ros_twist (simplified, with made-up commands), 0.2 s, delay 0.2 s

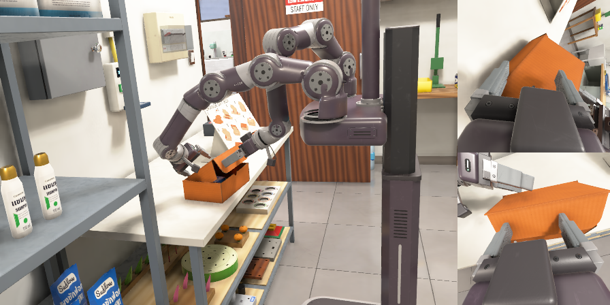R 416 20 917, 84 -9 -53, -10 -99 0, 94. L 556 27 894, -7 -84 -53, -71 -33 62, 92. Base. Camera -107 1370 1339, 36 -90 -27, -93 -34 -9

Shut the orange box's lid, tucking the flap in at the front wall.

right_twist: {linear: {x: 0.022, y: -0.001, z: -0.008}, angular: {x: 0.00, y: 0.00, z: 0.00}}
right_gripper: {position: 0.094}
left_twist: {linear: {x: 0.000, y: 0.000, z: 0.000}, angular: {x: 0.00, y: 0.00, z: 0.00}}
left_gripper: {position: 0.092}
cmd_vel: {linear: {x: 0.000, y: 0.000}, angular: {z: 0.00}}
